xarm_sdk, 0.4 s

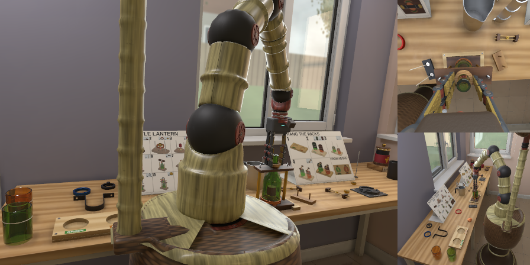R 421 -440 203, 0 0 -100, 4 -100 0, 48. Base. Camera -538 235 486, 93 -32 -16, -32 -95 6
arm.set_servo_cartesian([421.3, -440.0, 202.9, 179.8, -0.2, 2.5])
arm.set_gripper_position(310)
base.move(0.0, 0.0, 0.0)

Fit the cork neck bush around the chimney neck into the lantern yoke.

arm.set_servo_cartesian([421.9, -439.6, 205.9, 179.8, -0.2, 2.5])
arm.set_gripper_position(245)
